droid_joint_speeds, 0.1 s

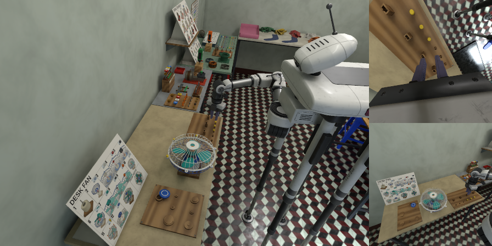R joints 108 103 -89 123 -78 84 -43, 522 -285 142, 0 0 -100, -85 53 0, 23. Torso joints 641. Base. Camera 732 970 1044, -1 -79 -61, -100 -2 5

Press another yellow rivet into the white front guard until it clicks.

[0.11, -0.23, -0.44, 0.03, -0.49, -0.31, 0.24, 0.79, 0.000, 0.000, 0.000, 0.00]
